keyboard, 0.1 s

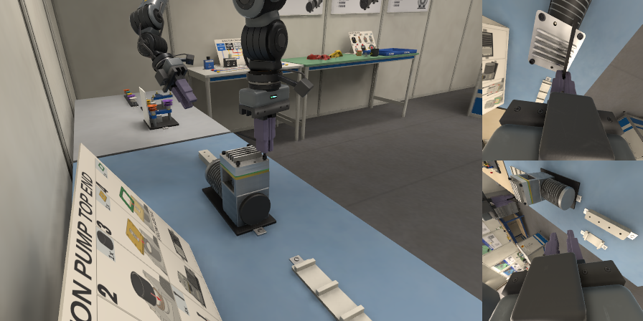R -158 207 880, 53 70 -47, -53 71 47, 20. L 43 241 602, 0 100 0, 78 0 62, 4. Base. Camera 434, -1 42 91, 100 3 0

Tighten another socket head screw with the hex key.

L> e13 x4
